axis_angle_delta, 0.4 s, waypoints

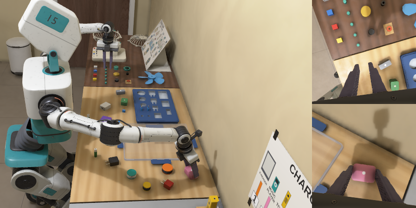R 655 -448 33, 37 7 -93, 19 -98 0, 63. L 401 399 162, 1 0 -100, 95 -31 0, 26. Base. Camera 70 -1399 1091, 30 78 -55, 95 -29 10

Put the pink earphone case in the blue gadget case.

right position: 0.2 8.6 9.8; rotation: 0.00 0.00 -1.00 24.5; gripper: 5.2
left position: 0.0 0.0 0.0
base: 0.0 0.0 0.0
